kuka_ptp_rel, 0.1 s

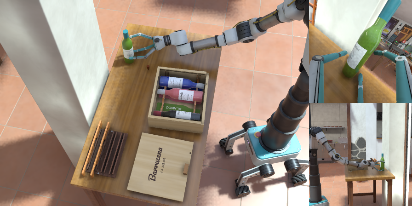R joints 24 23 -8 47 -21 10 134, 805 -494 73, 98 -6 -21, -6 -100 0, 99, tips 0 -56 199, 48 28 199, -48 28 200. Torso joints 476. Base. Camera 872 813 1611, -8 -52 -85, -98 19 -3

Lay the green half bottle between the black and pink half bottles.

GRIP(99.2)
